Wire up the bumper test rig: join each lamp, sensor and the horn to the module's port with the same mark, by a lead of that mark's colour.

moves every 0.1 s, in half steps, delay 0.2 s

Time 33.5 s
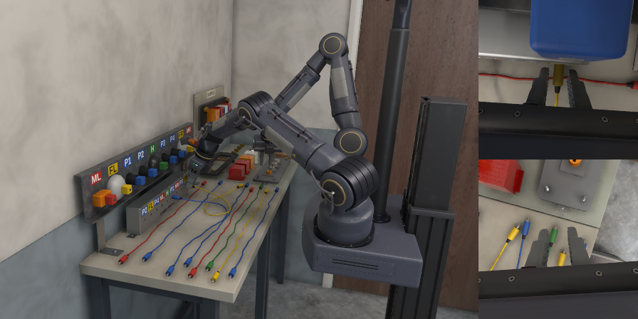C516 R528614641497591541600500508024e581501618 L458628612461591511527500596024e515543542

R391524505500488500531 L527456468500492500500
R385526503501488502500 L534446443500482500500
R390524503501490502500 L528456415500472500500
R390524503501490502500 L518472393500464500500
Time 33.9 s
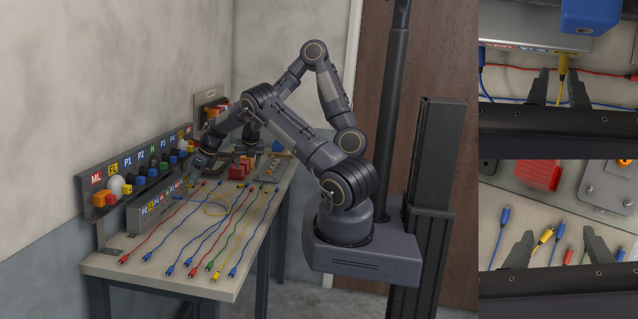C516 R506619642494591540599499516064e563508621 L462620606460591509521500598024e518532537

R390524503501488502500 L514484384499460498500e516444451
R394524503501488502500 L514484380499460498500e516448451
R417518504500492500500 L512486381497460499500e516454453
R442512502500494500500 L514486380498458501500e517458455
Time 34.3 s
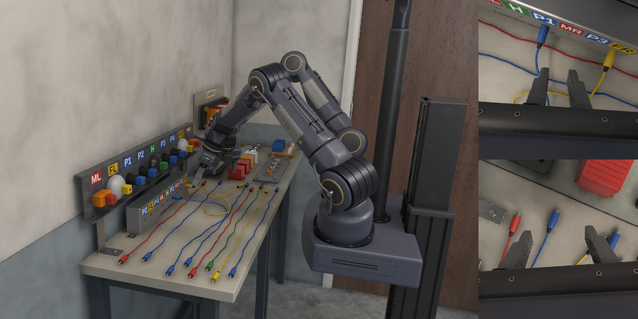C516 R483625644491591540597499523069e548519622 L465616584460591499495499600024e522519527

R471504500 L514490380498458501500e516464458
L512494381500458500500
L513498382499460498500
L512504381499460498500
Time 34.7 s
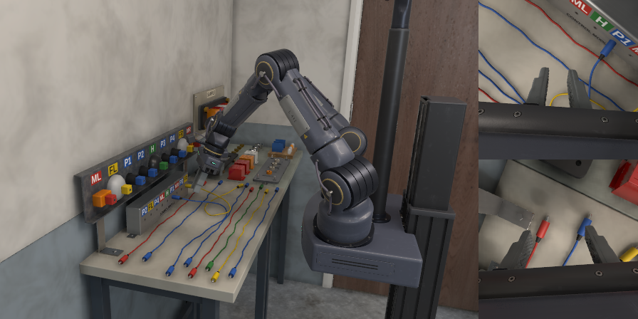C516 R476626644490591539597499525069e543524622 L468614559461591487466500594024e527511518

L511508383500460500500
L513510382498458501500
L515512386498460501500
L513514387500460500500
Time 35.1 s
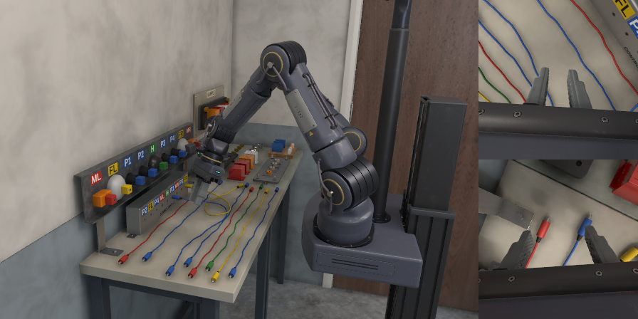C516 R476626644490591539597499525069e543524622 L470616535467591476440500580024e529506510

L512516385500460500500
L513518382499460498500
L514520384500460500500
L512522385500460500500
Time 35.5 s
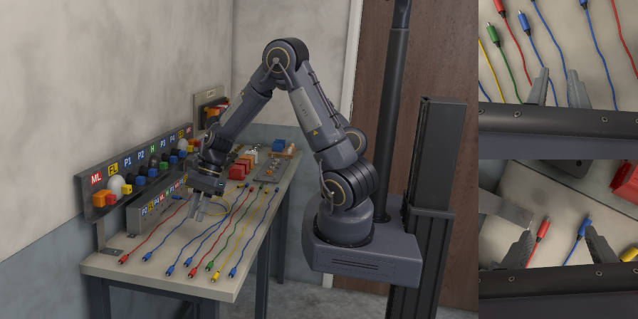C516 R476626644490591539597499525069e543524622 L472619511476591468420500560024e529504504

L512524385498460501500
L512524394498464501500e476510471
L513520416500472500500
L508512444500480500500
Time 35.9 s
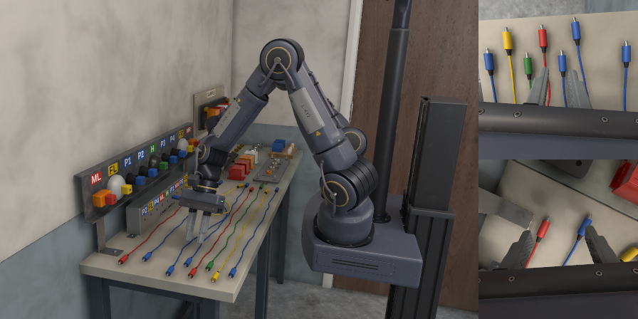C516 R476626644490591539597499525069e543524622 L475624488486591462406500535024e525506498

L505504472
hold
hold
hold
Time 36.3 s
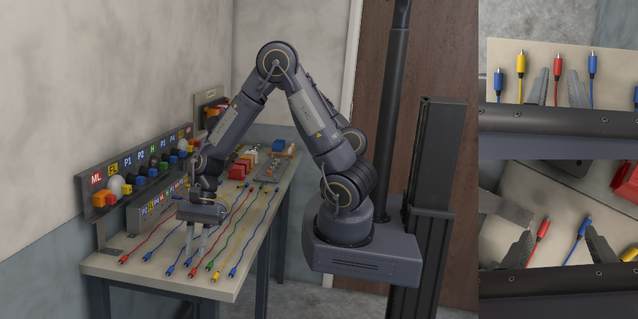C516 R476626644490591539597499525069e543524622 L476626480489591461404500526024e523506495

hold
hold
L501500502
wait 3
R497506503501500502488 L502508495
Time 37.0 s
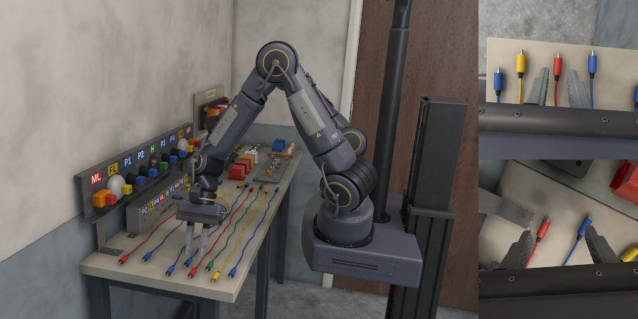C516 R476626644490591539597499525069e543524622 L475626481489591461404500527024e523506496

R491518509 L500518489
R483534512500500500500 L498534486
R482542513 L498544486
R489538509 L500540491
R497526503 L503526497
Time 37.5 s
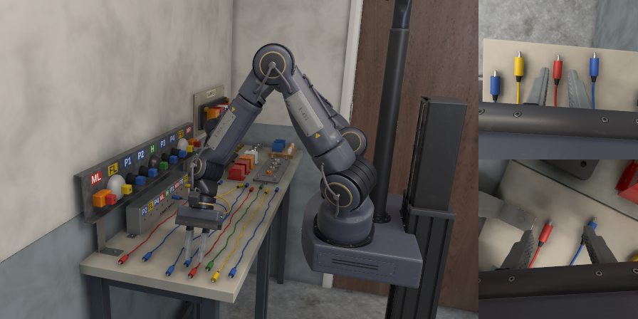C516 R473631646490591539597500525057e539529623 L475631478489591461404500527024e519510498

R502514499 L502512499
L502506499
R502502499
hold
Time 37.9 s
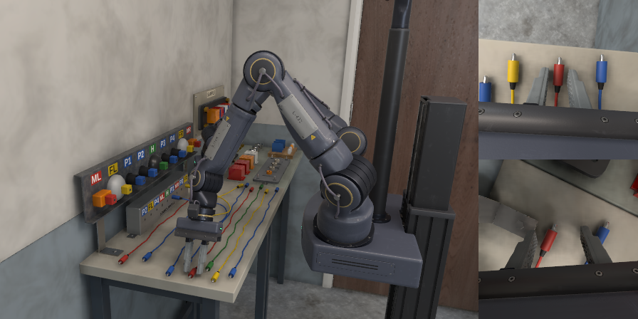C516 R472636647490591540597500525057e537531623 L475636478489591461404500527024e516513500

R502502499500500500460 L500498500500500500476
R502502499500500500460
R502502499499500498460e501506508
hold
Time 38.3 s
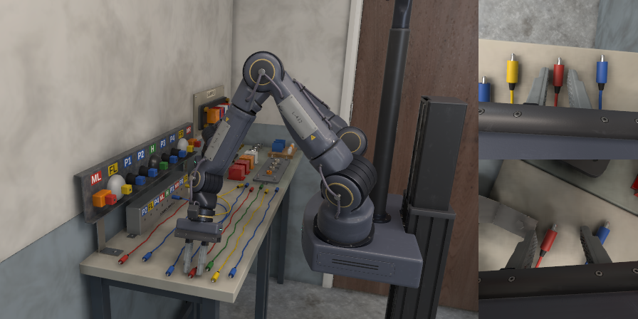C516 R472636647489591540597501525056e537531623 L475637478489591461404500527024e516513500

R503498501500500500460
R504498500500500500473
hold
hold
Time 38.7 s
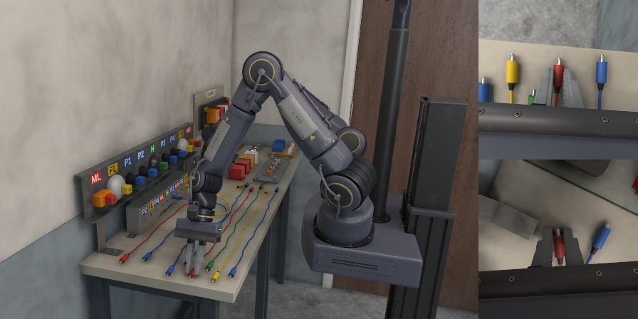C516 R472637647490591539597500525013e537532624 L475637478489591461404500527012e516513500

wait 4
R502498499501500502510
R502498499501500502508
hold
hold
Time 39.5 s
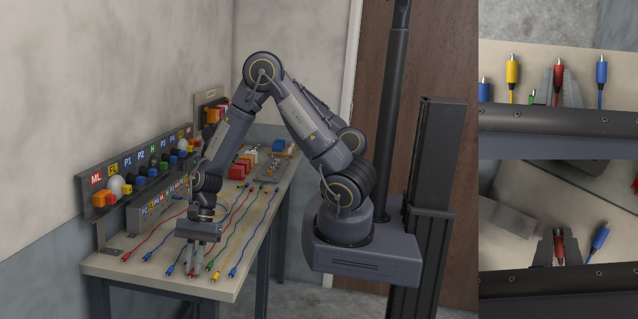C516 R472637647489591539597500525013e537531624 L475637478489591461404500527012e516513500

hold
hold
R502498495
R505498487
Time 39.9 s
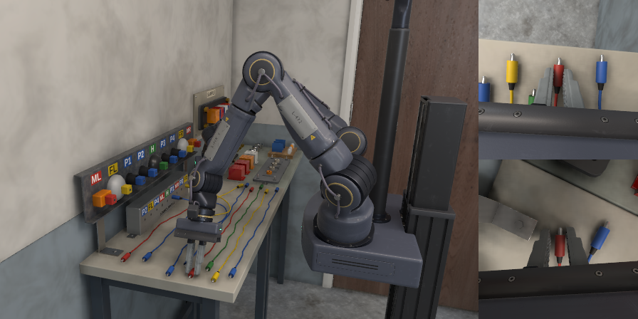C516 R472637647489591539597500525021e537531624 L475637478489591461404500527012e516513500

R507498482
R507498482
R505500487
R504500494
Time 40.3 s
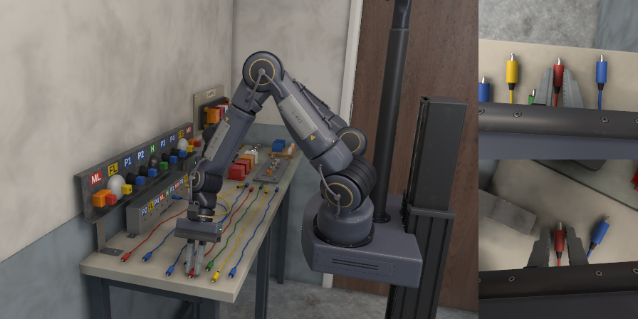C516 R473637644489591539597500525021e537530622 L475637478489591460404500527012e516513500

hold
R502498499499500498479
hold
R502498499500500500500
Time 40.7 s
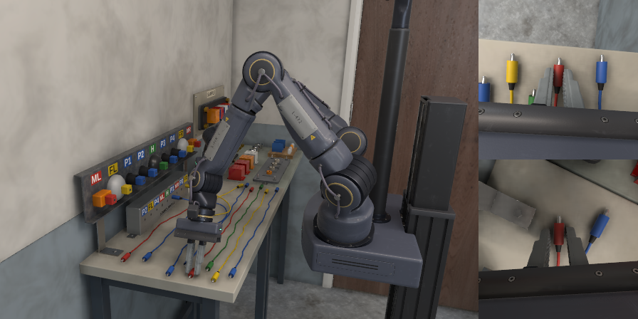C516 R473637643489591539597500525021e537530622 L475637478489591461404500527012e516513500

hold
hold
hold
hold
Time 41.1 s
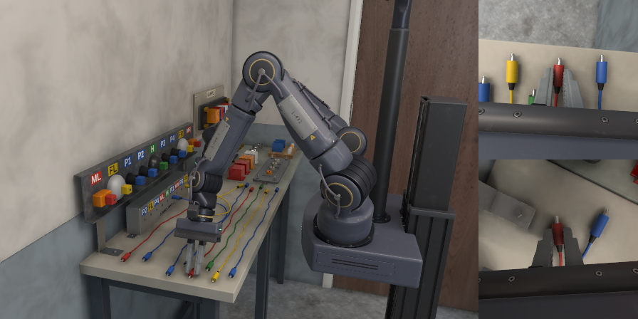C516 R473637643490591539597500525013e537530622 L475637478489591461404500527012e516513500

hold
R504486498
R507472497500496500500
R514454487500486500500
R523444477500474500500
R524444470500466500500
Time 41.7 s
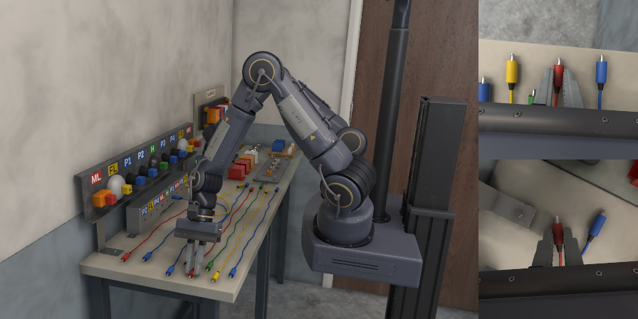C516 R474633643489591539596500528013e540526622 L475637478489591460404500527012e516513500

R524452465500462500500
R519458459500462500500
R515464454500462500500
R507468447500460500500
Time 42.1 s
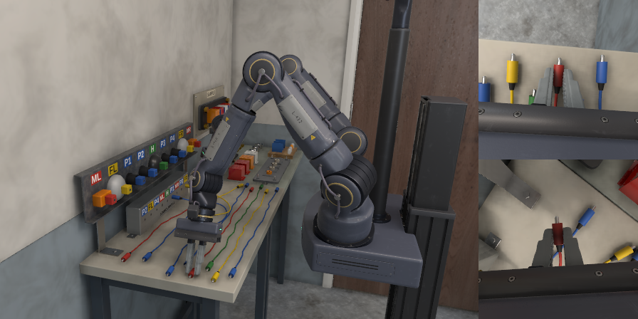C516 R478622636479591535586500551013e550516622 L475637478489591460404500527012e516513500

R502472440500460500500e523486503
R494476433500462500500
R489480426500462500500
R485484417500460500500
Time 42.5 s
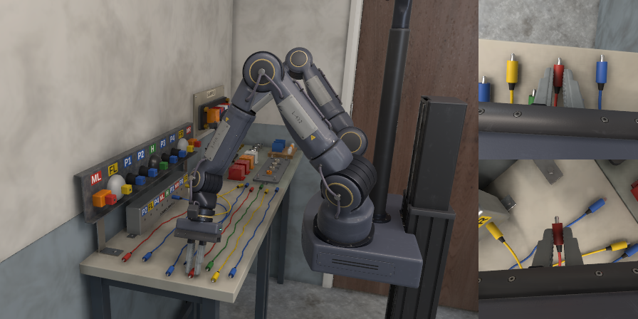C516 R479616624470591528569500573013e556513622 L475637478489591460404500527012e516513500

R483486409500460500500
R477492394497462499500
R473498390497466499500
R470508389500474500500e452520471
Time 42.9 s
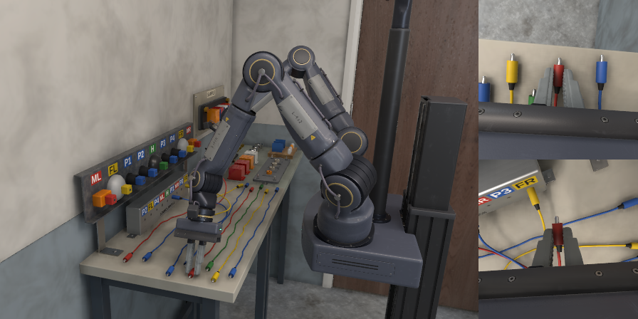C516 R475613607464591519545499589013e554512618 L475637478489591460404500527012e516513500

R470516389501480502500
R472526392500488500500
R472530392498492501500
R468534398
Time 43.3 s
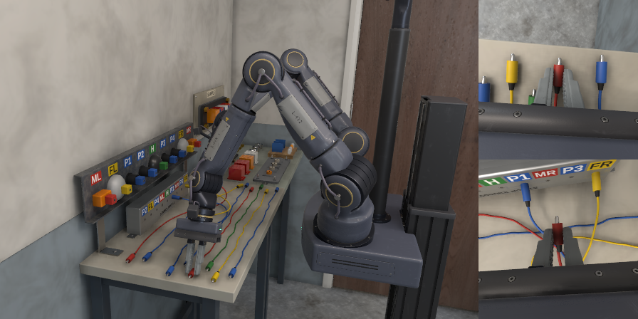C516 R469616584461591512529499596013e543517610 L475637478489591461404500527012e516513500

R461536412
R446536439
R438534464e449560470
R447524489e464550488
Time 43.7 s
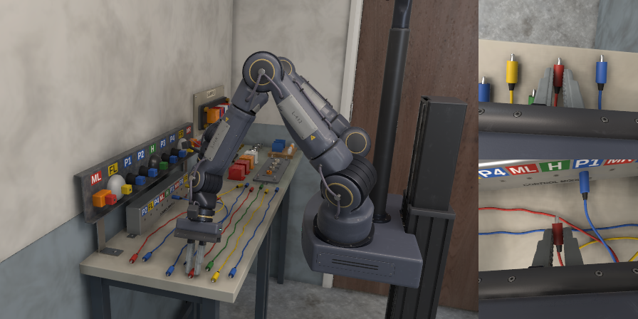C516 R461623564461592511527500596013e531525598 L475637478489591461404500527012e516513500

R464514503e477534497
R483502506
hold
hold
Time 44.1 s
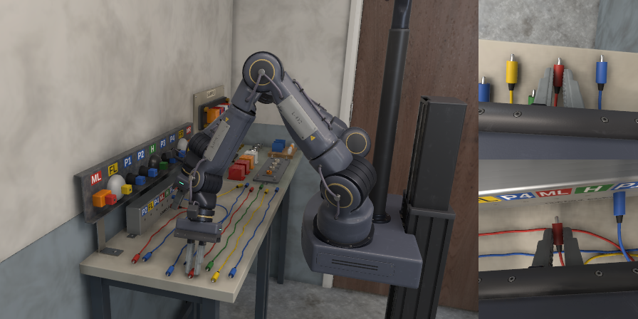C516 R451628561461592511527500596013e526532596 L475637478489591461404500527012e516513500

hold
hold
hold
R503498503
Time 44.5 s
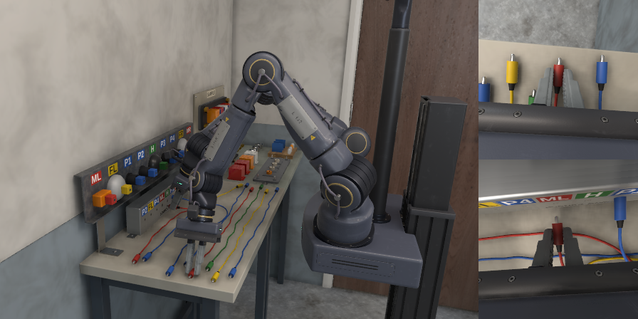C516 R450628561461591511527500596013e526532596 L475637478489591461404500527012e516513500

hold
hold
hold
hold
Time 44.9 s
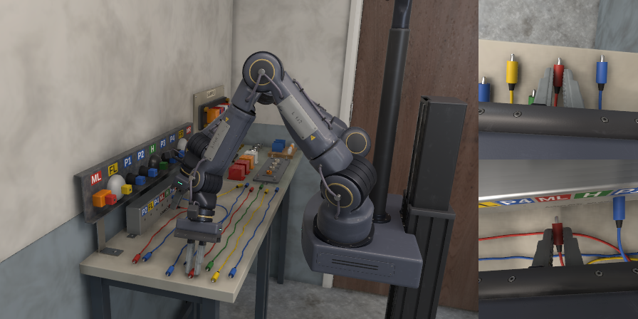C516 R451628562461591511527500596013e526532597 L475637478489591461404500527012e516513500

R503500501
R501500502
R493498503
R483498506
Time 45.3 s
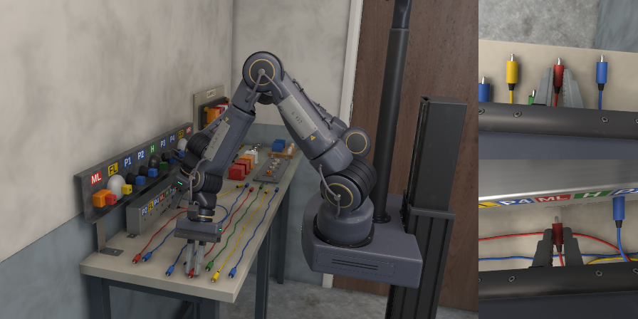C516 R451628562461591511527500596013e526532597 L475637478489591461404500527012e516513500

R481498506
R483498506
R485498505
R485498505
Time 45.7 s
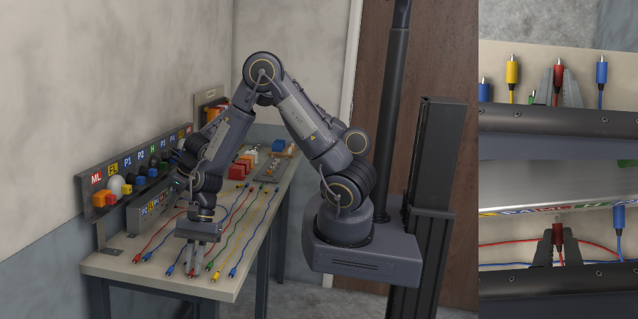C516 R447628563461592511527500596013e524535597 L475637478489591461404500527012e516513500

R482498508
R478498510
R480500509
R485498507
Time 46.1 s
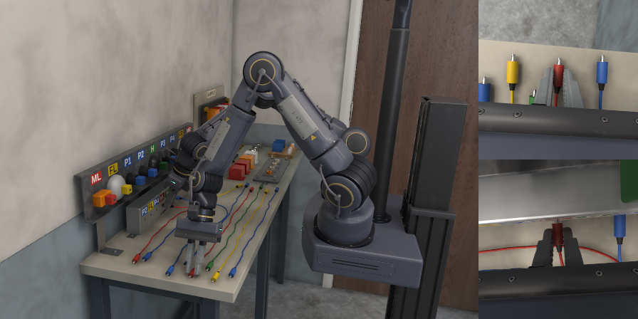C516 R445628563462592510527500596013e523537597 L475637477489591461404500527012e516513500

R495498504
R503498503
R505498502
hold
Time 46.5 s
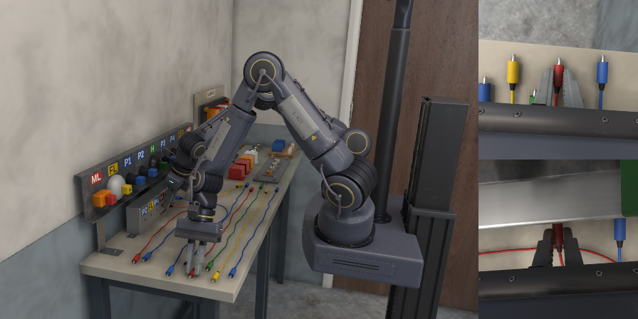C516 R444628563462592510527500596013e524536597 L475637478489591460404500527012e516513500

R505498502
hold
R505498502502500499511 L503496501
L503486501
L502474504500502500500
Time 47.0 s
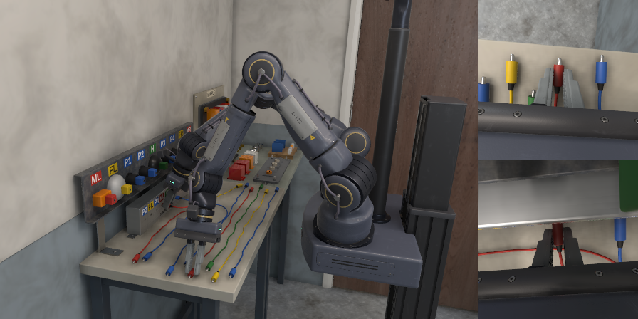C516 R444628563461591510526501596013e524536596 L475637478489591461404500527012e516513500

L497462508500514500500
L491454515500528500500
L488456518500536500500
R504496498 L486462522500538500500
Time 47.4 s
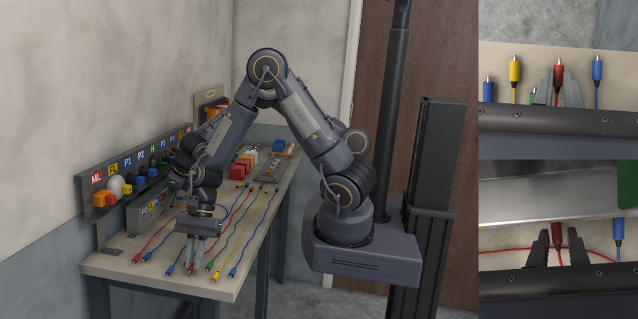C516 R445628564461592511527500596024e524536596 L474631479487591462406500533012e521508497

R510486498 L484468523500538500500
R519472498501502502500 L485470524500538500500
R540454506501510502500 L487472530500540500500
R560448517500518500500 L486476533500540500500
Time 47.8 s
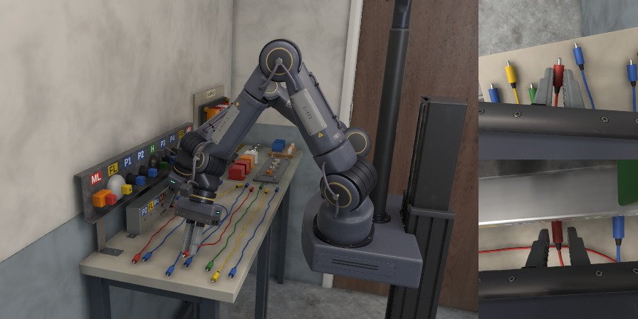C516 R446626563461592511527500596024e525533596 L471624483477591467418500557012e527504492

R572456534500528500500e543446518 L484476538501540502500
R574472548500536500500 L483478540501540502500
R573482555500542500500 L484480547500540500500
R573484555500542500500 L483484549500538500500
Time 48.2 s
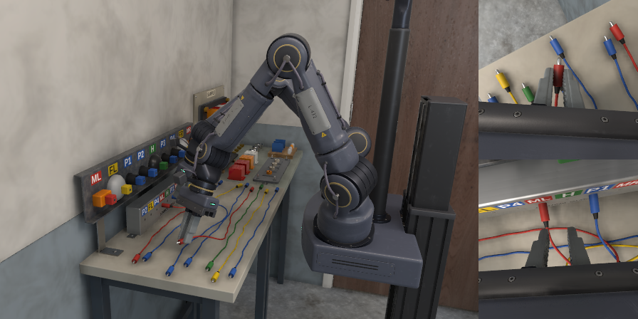C516 R458617568463591517541500591024e534522599 L467619490468591475438500578012e530502488

R575486554499542498500 L482484552500540500500
R574486557499540498500 L482486554500540500500
R572490553500540500500 L484486557501538502500
R572496553500540500500 L486488563501538502500
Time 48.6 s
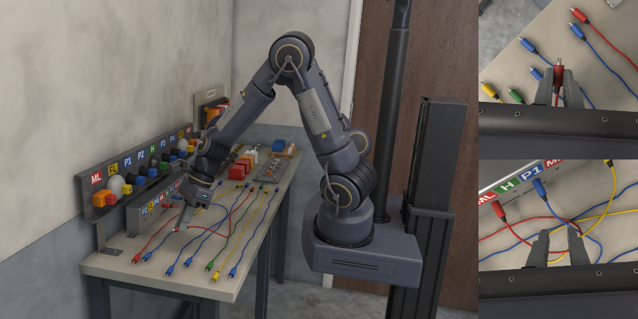C516 R473614579469591527566500575024e543514601 L463616500463591484463501593012e530502486

R572500553502540499500 L490490566500540500500
R570504554502540499500 L492492569502540499500
R572508553500540500500e526488519 L497496576502538499500
R575510554500540500500 L500498588500538500500
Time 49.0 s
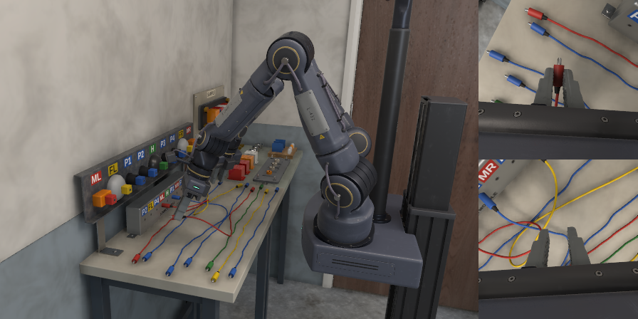C516 R487614590478591535585500553024e550509603 L460613514460591495490501599012e528503486

R573512555499540498500 L505502601500536500500
R573516555499540498500 L509506610500530500500
R573518555500540500500 L516512613501522502500
R575520554502540499500 L519516616501516502500e476522563
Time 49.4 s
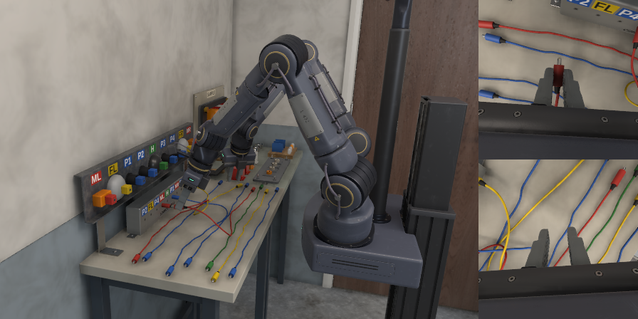C516 R502616602489591539596500527024e556506607 L460614532460592506516500599012e524506492

R573520555502540499500 L522518613500510500500e480526568
R572524553500542500500 L521520611
R572524553500540500500 L525522609502502499500
R570524550500538500500 L524522608
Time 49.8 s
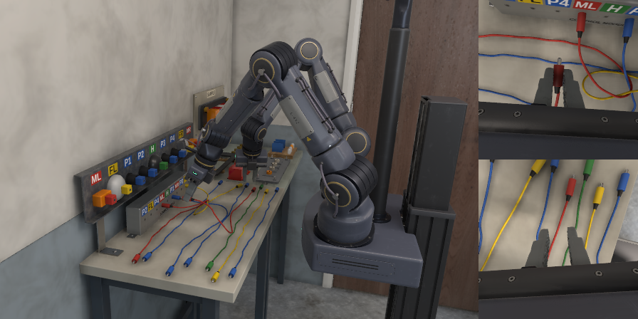C516 R517621613501591541600500498024e560505610 L464617556461592510526501597012e521511506

R555518539500530500500 L516524605
R536512526500520500500 L504524601501500502500
R518506512 L481528585
L460526564
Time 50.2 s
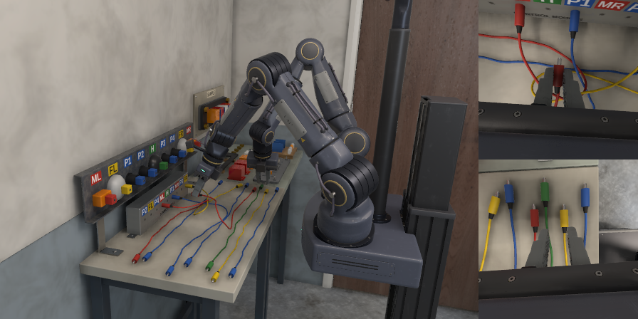C516 R530626623510591539596500474024e562505613 L467623579461592511527500596012e520519523

R501498497502500499500 L456520535
L467510515
L481504502
hold
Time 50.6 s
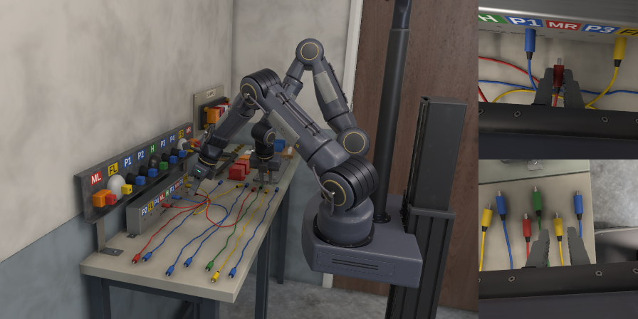C516 R531626624512591539596500471024e562505613 L460628591461591511526500596012e515528529

hold
hold
hold
hold
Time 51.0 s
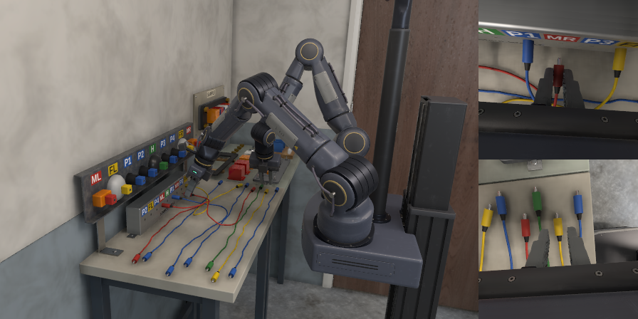C516 R531626624512591539596500471024e562505613 L459628591461591511527500596012e514529530

R501498497 L501496497
hold
hold
hold
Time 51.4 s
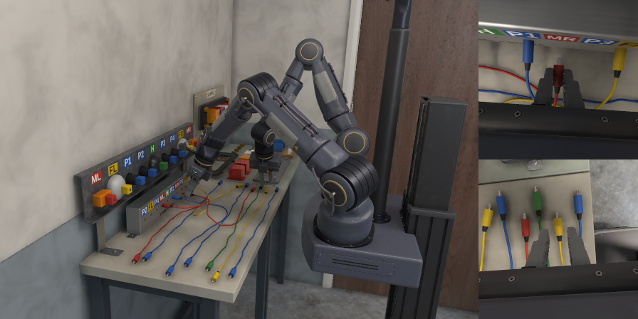C516 R531626623512591539596500471024e562505613 L459628591461591511527500596012e514529529

L501498497
R501504502 L495498498
R502512505500498500500 L485500500
R505524511 L479500503
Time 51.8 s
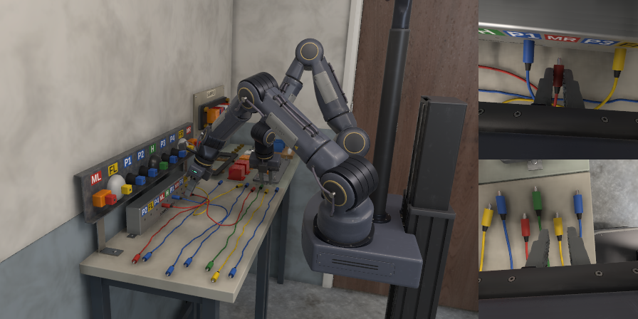C516 R531626623512591539596500472024e561505613 L459628591461591511527500596012e514529529

R507540510500496500500 L480500504
R506542508 L483498506
R503534503 L482498504
R502520499 L482498504
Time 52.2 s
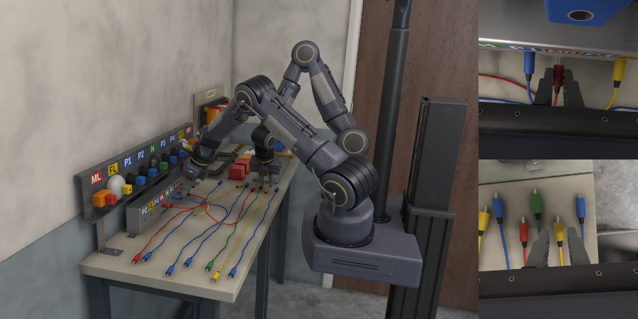C516 R531633626511591540596500474024e555509613 L454628592461591511527500596012e512532530

R499510498 L477498503
R500504500500500500476 L476498504
R500500500 L476498504
L487498501
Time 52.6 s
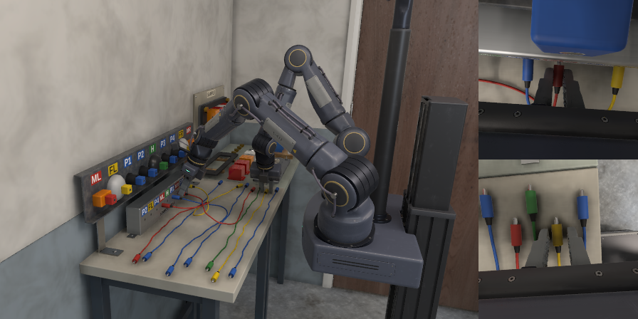C516 R532637626511591540597500474024e552511613 L453628592462592510526500596012e510534530

L499498498
L505498496
hold
hold
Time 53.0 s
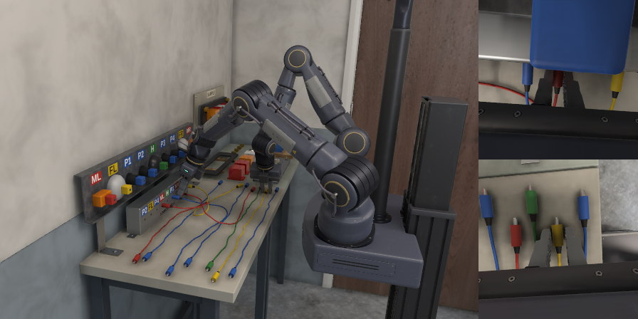C516 R531637626511591539596500474013e552511613 L452628593461592511527500596012e511533530

L505496496
hold
hold
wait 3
R503498497
